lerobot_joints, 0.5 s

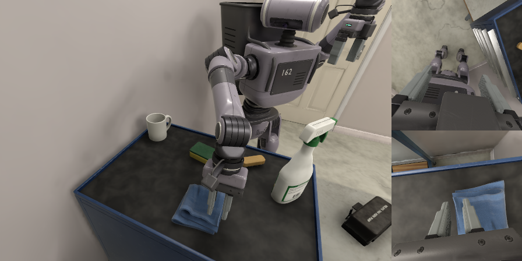R joints -58 133 17 45 -45 62 25, 535 -619 1032, 19 -18 -97, -71 -70 -1, 26. L joints 149 -1 -108 69 -29 98 -116, 341 -24 1295, 0 0 -100, 0 -100 0, 94. Torso joints 416. Camera 758 -800 1467, -73 36 -58, 42 91 3
{"right_j1.pos": -58.4, "right_j2.pos": 133.5, "right_j3.pos": 17.0, "right_j4.pos": 45.3, "right_j5.pos": -45.2, "right_j6.pos": 61.6, "right_j7.pos": 25.3, "right_grip.pos": 27, "left_j1.pos": 148.7, "left_j2.pos": -1.0, "left_j3.pos": -108.4, "left_j4.pos": 69.3, "left_j5.pos": -29.5, "left_j6.pos": 97.8, "left_j7.pos": -115.6, "left_grip.pos": 100, "t1.pos": 416.1}

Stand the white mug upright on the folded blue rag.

{"right_j1.pos": -55.1, "right_j2.pos": 134.5, "right_j3.pos": 16.3, "right_j4.pos": 45.7, "right_j5.pos": -45.4, "right_j6.pos": 64.5, "right_j7.pos": 25.8, "right_grip.pos": 27, "left_j1.pos": 148.7, "left_j2.pos": -1.0, "left_j3.pos": -108.4, "left_j4.pos": 69.3, "left_j5.pos": -29.5, "left_j6.pos": 97.8, "left_j7.pos": -115.6, "left_grip.pos": 100, "t1.pos": 416.0}
